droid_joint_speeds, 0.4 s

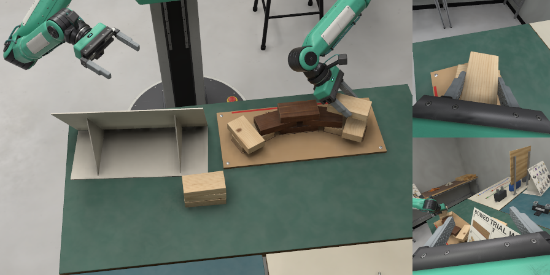R joints 17 42 -6 140 -116 52 5, 507 -163 370, 66 73 -15, 74 -67 -4, 110. L joints 71 66 -93 114 -149 95 115, 561 481 126, 36 64 -68, 87 -49 -1, 60. Torso joints 670. Base. Camera 1701 -15 1516, -62 3 -79, 12 99 -5

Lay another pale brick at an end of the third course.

[0.00, 0.00, 0.00, 0.00, 0.00, 0.00, 0.00, 0.00, -0.01, 0.00, 0.00, 0.00, 0.00, 0.01, 0.02, 0.56, 0.000, 0.000, 0.000, 0.000]
